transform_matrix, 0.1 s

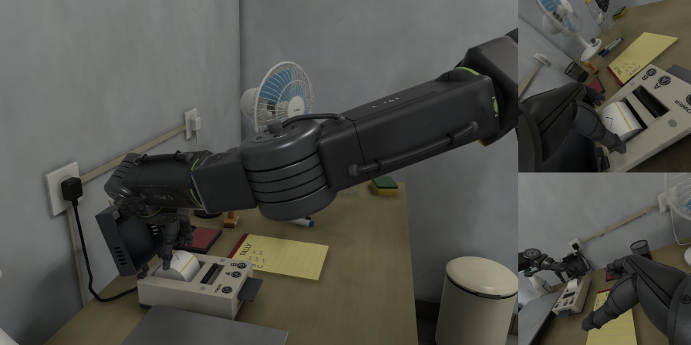R 507 196 187, -47 80 -37, 87 50 0, 81, tips 13 -10 103, 18 89 104, 4 89 105, -11 90 102, -23 88 86. L 474 535 99, 0 0 -100, -71 70 0, 77, tips 13 5 105, 18 -85 105, 3 -83 105, -11 -84 102, -23 -81 89. Camera -220 739 508, 83 -45 -34, -48 -88 0
right matrix: -0.184 0.865 -0.467 0.507 0.323 0.502 0.802 0.196 0.928 -0.003 -0.372 0.187; gripper: 0.081; thumb: 0.013 -0.010 0.103; index: 0.018 0.089 0.104; middle: 0.004 0.089 0.105; ring: -0.011 0.090 0.102; little: -0.023 0.088 0.086
left matrix: -0.699 -0.715 0.002 0.474 -0.715 0.699 -0.003 0.535 0.001 -0.004 -1.000 0.099; gripper: 0.077; thumb: 0.013 0.005 0.105; index: 0.018 -0.085 0.105; middle: 0.003 -0.083 0.105; ring: -0.011 -0.084 0.102; little: -0.023 -0.081 0.089

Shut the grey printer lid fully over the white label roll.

right matrix: -0.184 0.865 -0.467 0.507 0.324 0.502 0.802 0.196 0.928 -0.003 -0.372 0.187; ring: -0.010 0.090 0.102
left matrix: -0.580 -0.815 0.001 0.476 -0.815 0.580 -0.004 0.535 0.003 -0.003 -1.000 0.142; gripper: 0.071; thumb: 0.013 0.002 0.105; index: 0.018 -0.081 0.105; middle: 0.003 -0.079 0.105; ring: -0.011 -0.079 0.102; little: -0.023 -0.080 0.089
